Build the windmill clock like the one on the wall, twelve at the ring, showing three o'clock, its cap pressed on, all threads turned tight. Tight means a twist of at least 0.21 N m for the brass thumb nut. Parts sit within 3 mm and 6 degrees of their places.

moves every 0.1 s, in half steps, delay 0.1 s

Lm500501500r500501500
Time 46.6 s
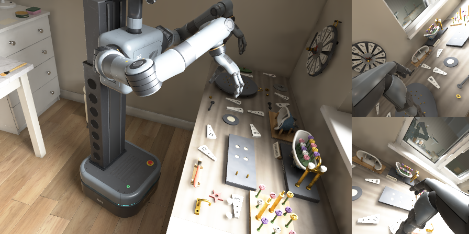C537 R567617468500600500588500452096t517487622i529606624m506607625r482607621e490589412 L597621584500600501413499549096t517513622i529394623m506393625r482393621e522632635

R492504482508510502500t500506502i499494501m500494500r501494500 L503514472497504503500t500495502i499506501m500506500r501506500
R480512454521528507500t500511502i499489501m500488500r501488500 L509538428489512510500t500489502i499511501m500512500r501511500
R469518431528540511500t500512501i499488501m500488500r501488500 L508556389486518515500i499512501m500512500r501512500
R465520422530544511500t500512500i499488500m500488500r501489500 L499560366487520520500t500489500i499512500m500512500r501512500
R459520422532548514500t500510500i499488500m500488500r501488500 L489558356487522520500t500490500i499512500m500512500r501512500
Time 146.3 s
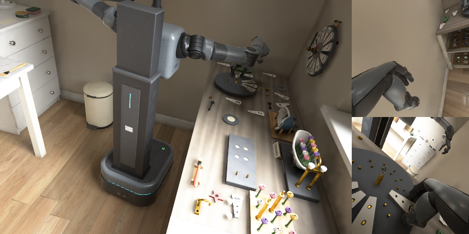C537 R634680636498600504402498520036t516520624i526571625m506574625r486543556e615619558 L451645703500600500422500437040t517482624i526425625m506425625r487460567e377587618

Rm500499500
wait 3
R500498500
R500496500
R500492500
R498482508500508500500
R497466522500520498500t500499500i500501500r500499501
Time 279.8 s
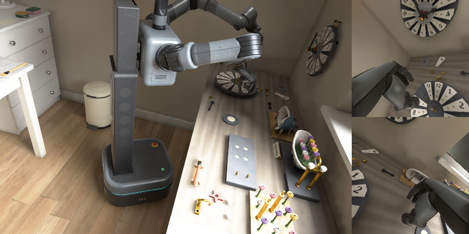C537 R622662545500600500591500458039t517519624i526574624m506574625r487540566e582577477 L635625606500600500415500447041t517482624i526424624m506425625r487460566e537577644

R527500422498468500500e454512409 L478500462500520500500
R516500450498480500500 L462500434500536500500
R508500475500490500500 L450498416500548500500
L444498407500554500500e485494511
L444500405500554500500e490494506
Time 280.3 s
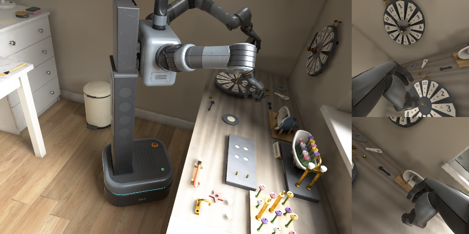C537 R627663530500600500598500479039t517519624i526574624m506574625r487540566e572580456 L625625590500600501403500475041t517482624i526424624m506425625r487460566e534577646

L446500407500552502500e496496501
L456502424500542502500
L473500450498528500500
L487500476498514500500
hold
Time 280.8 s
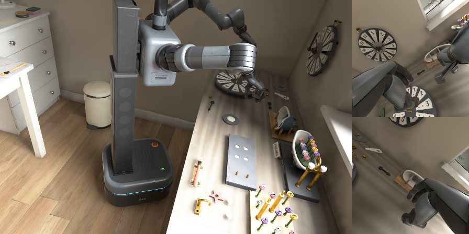C537 R627663530500600500598500478039t517519624i526574624m506574625r487540566e572580456 L614625571501600500401501512041t517482624i526424624m506425625r487460566e533576647

hold
hold
B499500501
B495500509
B486500525
L495498503500500500500 B475499543
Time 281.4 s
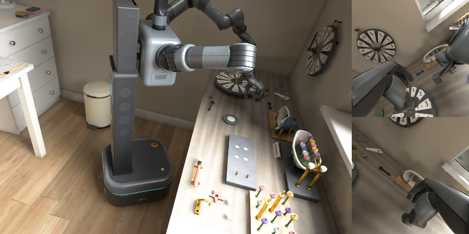C537 R627663531500600500598500479039t517519624i526574624m506574625r487540566e572580456 L613625571500600500401500512041t517482624i526424624m506425625r487460566e532576647

R493494503 B467498558
B463498565
R497496503 L496498501 B462498566
R502502500 B463498563
B467498556
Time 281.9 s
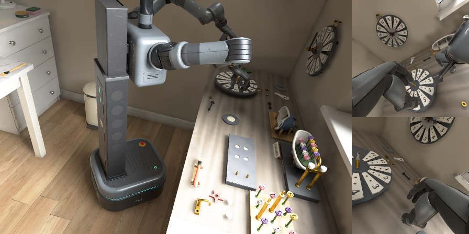C537 R609662555500600500600500500039t517519624i526574624m506574625r487540566e572580470 L588625592500600500400500492041t517482624i526424624m506425625r487460566e493576648

R500502498 B474499543
R500500498 B484499526
R505502497 L505502497 B495500510
R509504498 B506500508
L508504500 B517500520
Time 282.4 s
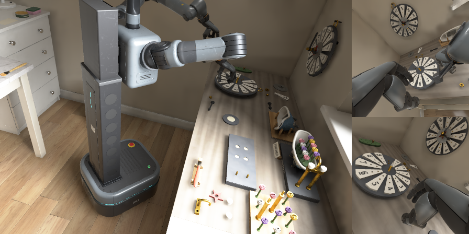C537 R595662568500600500599500514039t517519624i526574624m506574625r487540566e570580479 L568624601501600500403501477041t517482624i526424624m506425625r487460566e466576645

L503502505 B527500538
R498502508 L500502510 B536501553
R498502510 B543502564
L501502506 B548503570
B551504574
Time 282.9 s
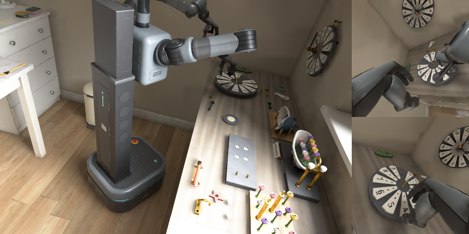C537 R600662598500600500596500528039t517519624i526574624m506574625r487540566e588580507 L569625627500600500407500464041t517482624i526424624m506425625r487460566e462576655

B552504574
R498498501 B551503570
B547503563
B541503557
R499498496 B533502546
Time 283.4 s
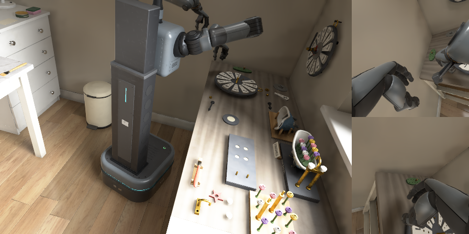C537 R596663654500600500585500552039t517519624i526574624m506574625r487540566e608580562 L559625674500600500420500440041t517482624i526424624m506425625r487460566e447576672

B524501531
B513501516
R504498491 L504496491
hold
hold
